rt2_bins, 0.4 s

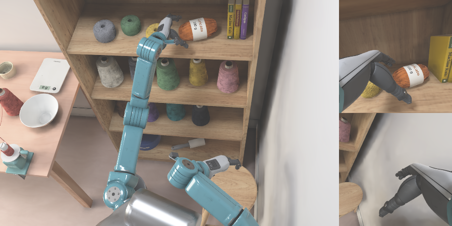R 466 54 1059, 13 -3 -99, 97 -20 13, 96, tips 15 -12 123, 21 106 124, 4 106 125. L 690 533 1200, 68 -5 -73, -39 -86 -31, 96, tips 15 12 123, 21 -107 124, 4 -106 126. Camera 165 -289 2183, 23 48 -84, 80 -59 -12

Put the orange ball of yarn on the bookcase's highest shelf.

0 128 128 128 128 128 128 0 128 128 128 128 128 128 128 128 128 83 102 129 128 128 128 0 128 128 128 128 128 128 128 128 128
